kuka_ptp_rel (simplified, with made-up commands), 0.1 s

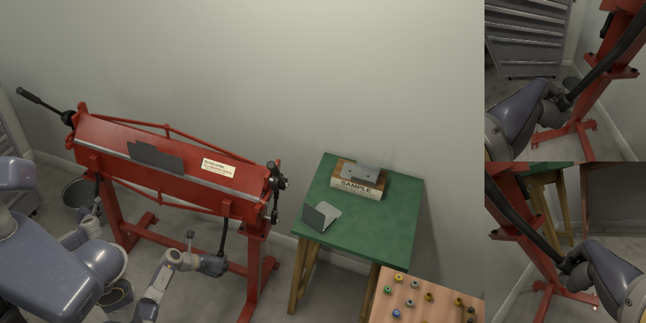R joints 42 6 -56 72 -56 -57 147, 533 -289 544, 73 -3 -68, -2 -100 2, 2, tips 13 34 122, 22 52 126, 5 49 122, -12 54 121, -27 60 110. L joints 17 4 -28 72 -59 -56 146, 528 292 544, 73 5 -68, 4 -100 -2, 0, tips 13 -38 122, 22 -51 124, 5 -49 122, -13 -56 121, -27 -63 109. Torso joints 408. Base. Camera -283 -731 1945, 66 29 -69, 41 -91 0

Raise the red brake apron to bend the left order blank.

R: PTP_REL {A1 -0.03, A2 2.69, A3 -2.22, A4 -2.04, A5 2.68, A6 0.43, A7 0.68}
R: GRIP(0.0)
R: SET_thumb({thumb_x 0.1, thumb_y -1.7, thumb_z 0.6})
L: PTP_REL {A1 -0.06, A2 1.49, A3 0.00, A4 -1.88, A5 0.91, A6 1.57, A7 -0.41}
L: SET_thumb({thumb_x 0.5, thumb_y 1.5, thumb_z 0.9})
